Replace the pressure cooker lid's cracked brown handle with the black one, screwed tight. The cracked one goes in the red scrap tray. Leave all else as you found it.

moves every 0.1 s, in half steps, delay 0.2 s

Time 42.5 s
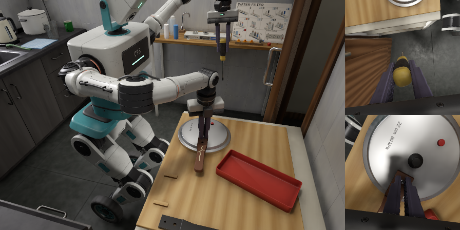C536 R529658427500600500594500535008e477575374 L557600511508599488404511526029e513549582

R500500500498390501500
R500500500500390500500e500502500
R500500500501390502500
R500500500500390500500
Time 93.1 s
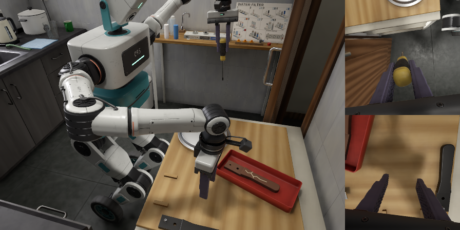C536 R521653358500600500459500409059e446578352 L557600511508599488404511526029e513549582

R432508441500486500500
R438514446501486502500
R446516452501488502503
R460514464501490502500
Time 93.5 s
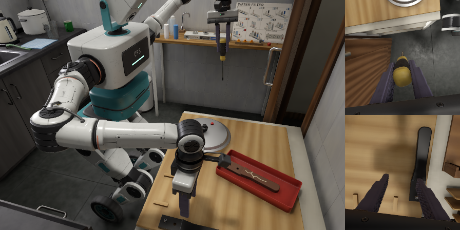C536 R506654345500600500469500405059e431580348 L557600511508599488404511526029e513549582

R475508478
R488504489498498501500
hold
hold
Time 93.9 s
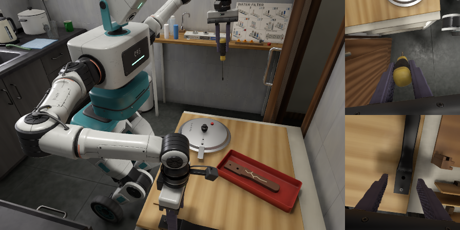C536 R500657339499600500473500404062e426582347 L557600511508599488404511526029e513549582

hold
R500506500500500500497
R500514500500500500492
R500524500
R500532500500500500488e504500501
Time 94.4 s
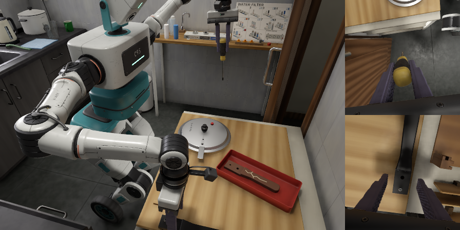C536 R500658339499600500474500404062e426582347 L557600511508599488404511526029e513549582

R500534500
R500530500
R500524500
R500514500
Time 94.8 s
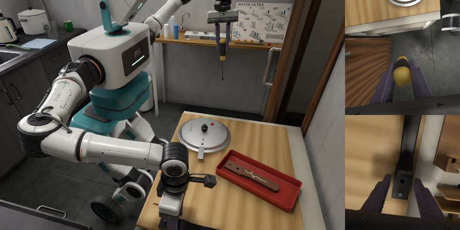C536 R499665339499600500474500404050e427583347 L557600511508599488404511526029e513549582

R500506500
R500502500500500500497
hold
R500500500500500500460
